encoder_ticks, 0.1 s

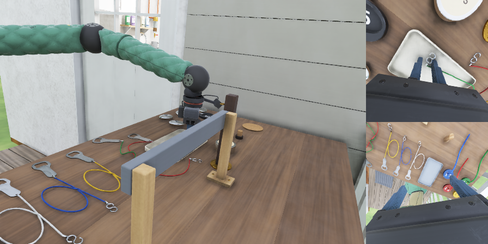R joints 150 64 -125 115 -60 99 -134, 592 -388 352, 0 0 -100, 0 -100 0, 110. L joints 98 17 -108 64 104 -79 31, 973 44 19, 0 0 -100, -23 -97 0, 24. Torso joints 557. Camera 827 -702 348, 15 93 -33, 99 -13 9
3753,2776,629,3357,1364,3175,520,110,3168,2242,816,2780,3234,1145,2406,24,557

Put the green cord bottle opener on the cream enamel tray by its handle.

3754,2776,629,3357,1364,3175,520,110,3168,2241,816,2780,3234,1145,2406,24,557
